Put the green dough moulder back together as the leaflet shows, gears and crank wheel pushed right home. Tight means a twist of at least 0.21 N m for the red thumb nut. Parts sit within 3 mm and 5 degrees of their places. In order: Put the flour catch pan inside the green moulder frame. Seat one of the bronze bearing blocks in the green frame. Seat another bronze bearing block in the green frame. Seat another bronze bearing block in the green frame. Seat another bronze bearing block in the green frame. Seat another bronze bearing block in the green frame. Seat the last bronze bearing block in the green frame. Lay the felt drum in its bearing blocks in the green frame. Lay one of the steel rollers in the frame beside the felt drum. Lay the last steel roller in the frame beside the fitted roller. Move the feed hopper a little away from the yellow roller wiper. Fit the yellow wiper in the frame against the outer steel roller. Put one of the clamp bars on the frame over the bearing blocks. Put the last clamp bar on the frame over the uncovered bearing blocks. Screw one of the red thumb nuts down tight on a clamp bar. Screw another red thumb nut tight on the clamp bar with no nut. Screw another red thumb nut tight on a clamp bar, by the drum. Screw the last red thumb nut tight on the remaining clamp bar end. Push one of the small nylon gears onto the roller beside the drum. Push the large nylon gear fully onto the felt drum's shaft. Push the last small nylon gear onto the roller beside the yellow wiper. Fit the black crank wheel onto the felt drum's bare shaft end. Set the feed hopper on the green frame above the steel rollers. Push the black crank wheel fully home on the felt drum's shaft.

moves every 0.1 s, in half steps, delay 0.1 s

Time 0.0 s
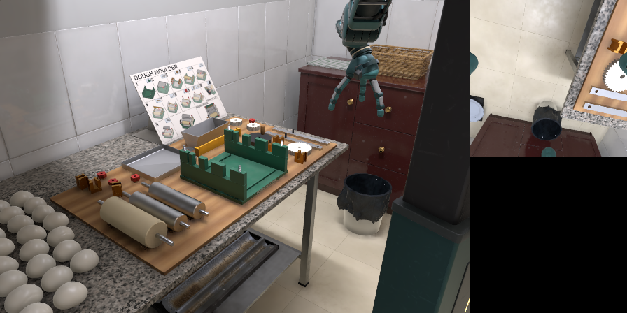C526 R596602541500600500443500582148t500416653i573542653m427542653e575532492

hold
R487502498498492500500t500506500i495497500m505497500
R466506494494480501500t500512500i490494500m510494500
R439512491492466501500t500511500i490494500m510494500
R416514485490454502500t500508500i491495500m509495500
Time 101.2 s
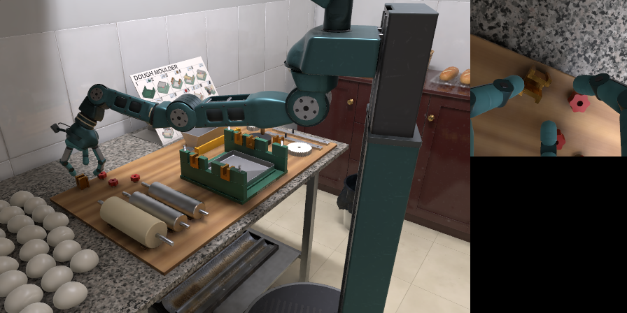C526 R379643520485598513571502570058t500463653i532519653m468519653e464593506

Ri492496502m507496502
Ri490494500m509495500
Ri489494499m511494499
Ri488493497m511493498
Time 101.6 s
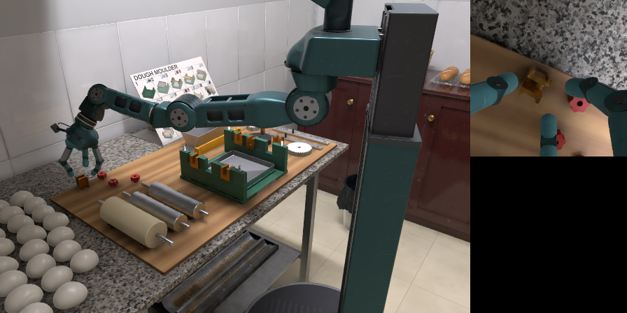C526 R379643520485598513571502570045t500456652i521512655m478513655e464593506

Rm509495498
hold
Rm503498499
Ri499499500
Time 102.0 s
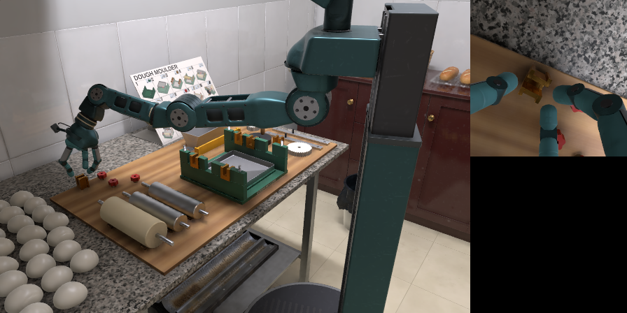C526 R379643520485598513571502570030t500456652i511507652m489507653e464593506

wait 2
R500510500
R500520500502502502500
R500532500
R500536500
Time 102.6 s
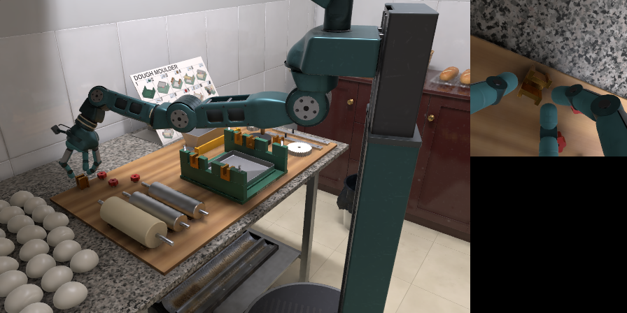C526 R379646520484598514572501570029t500456652i511506653m489506652e464596506

R500536500
R500534502
R500526500
R500518500
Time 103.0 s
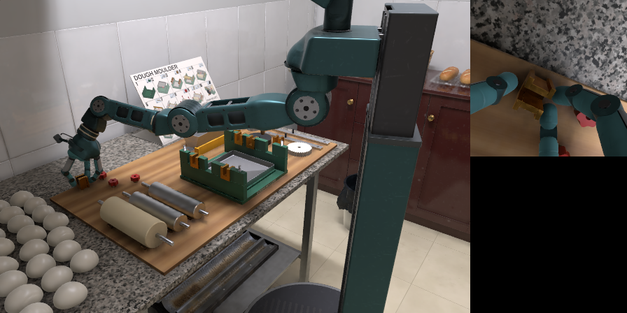C526 R379653520484598514572501570029t500456652i511506653m489506652e464597506

hold
hold
R500502500m499500501
Rm499501502
Rt500510500
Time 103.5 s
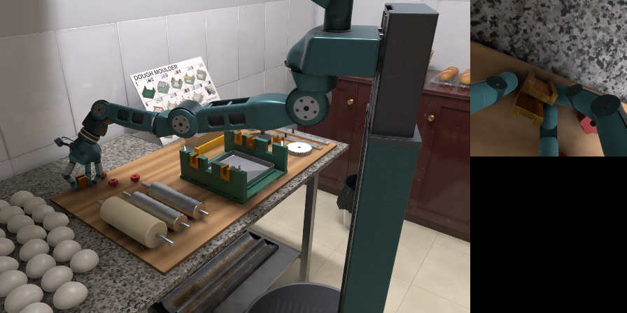C526 R379655520484598514572501570028t500456652i511506653m490506652e464598505

Rt500517500m498501502
Rt500516500m497502502
Rt500516499m496502501
Rt500519497
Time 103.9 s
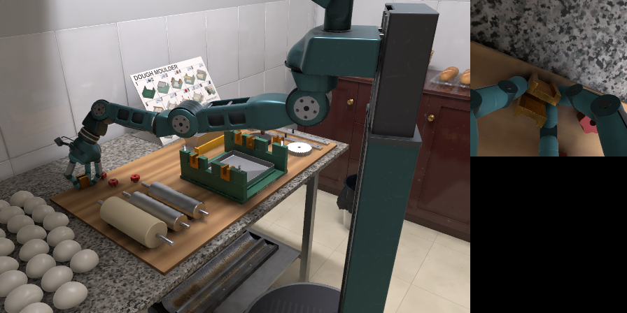C526 R379654520484598514572502570022t500467654i511506653m489506653e464598505

Rt500522495i498499499m496502500
Rt500526491i497498498m498501499
Rt500528488i495497497m501500498
Ri493496496m504498498
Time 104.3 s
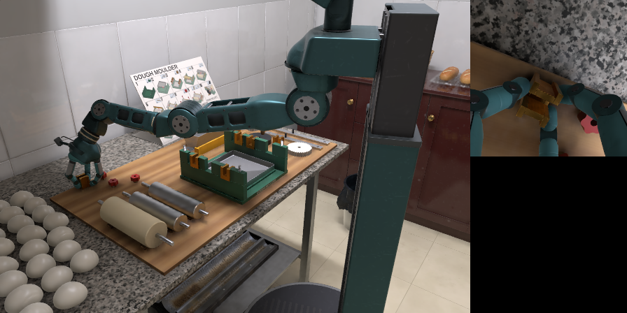C526 R379654520484598514572502570024t500470655i513507653m486508652e464598505

Rt500528487i491495495m507496498
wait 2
R500498502t500506497i497498499m504498499
R500490502t500510495i495497499m506497499
R500478502500502500500t500515492i494496498m508495498
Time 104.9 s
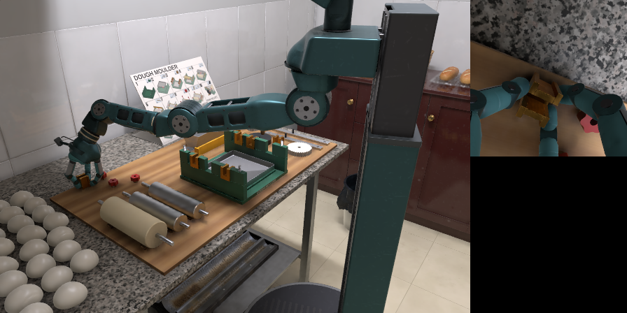C526 R379654520484598514572501570024t500468654i512507653m487508653e464597505

R500468500t500521490i492496497m510494496
R500468500t500526489i491495496m512493495
R500474500t500526489i490494494m513492493
R500484500
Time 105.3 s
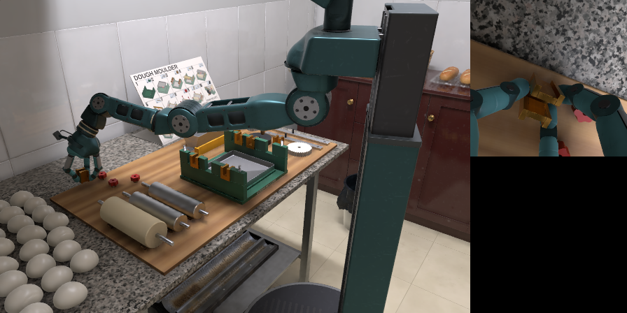C526 R379648520484598514572502569022t500469653i512507654m488507654e464597506

R500494500
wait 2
R500496500
R500490500e500490500
R500480500e500482500
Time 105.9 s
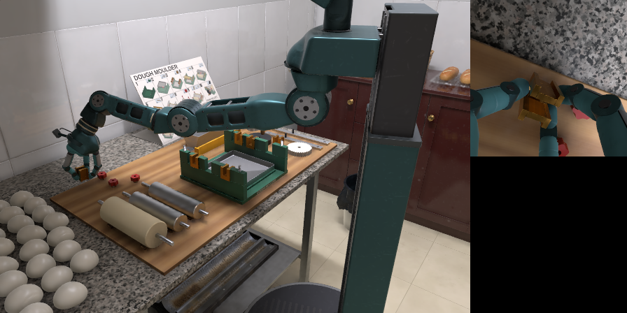C526 R379647520484598514572501569022t500469653i512507653m488507654e464597506

R502472500e500472500
R502464500e500464500
R500456500e500456500
R500450500e500456500
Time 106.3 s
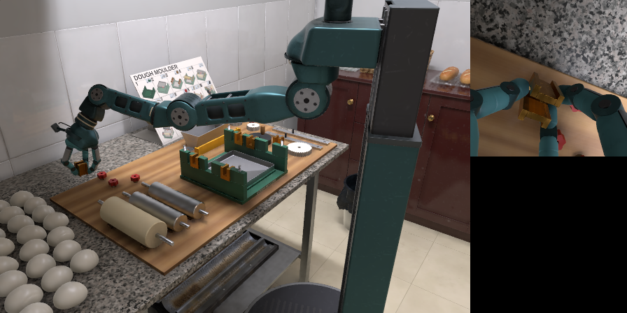C526 R379642520484598514572501569022t500469653i512507653m488507654e464591506

R500442500e500454500
R502446500e500454500
R502450500e500454500
R500456500e500454500
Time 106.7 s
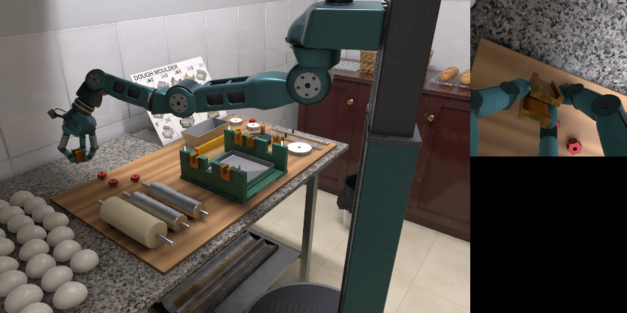C526 R379629520484598514572501569022t500469653i512507653m488507654e464579506

R500458500e500456500
R500454500e500456500
R502456500e500458500
R500454500e500456500
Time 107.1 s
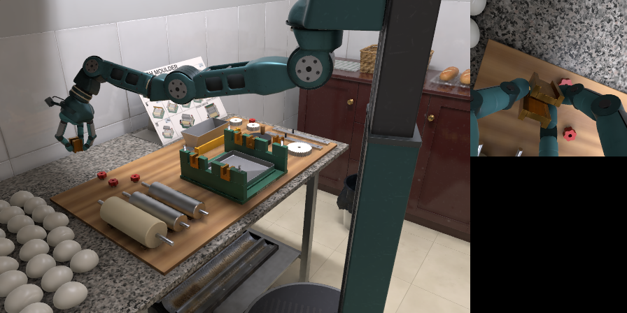C526 R379620520484598514572502569022t500469653i512507653m488507654e464569506

R500458500e500458500
R500458500e500460500
R502460500e500460500
R502458500e500458500
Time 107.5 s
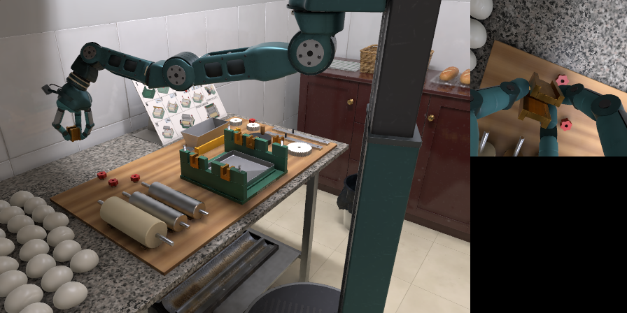C526 R379611520484598514572502569022t500469653i512507653m488507654e464561506

R500452500e500454500
R500454500e500456500
R500456500e500456500
R500456500e500456500
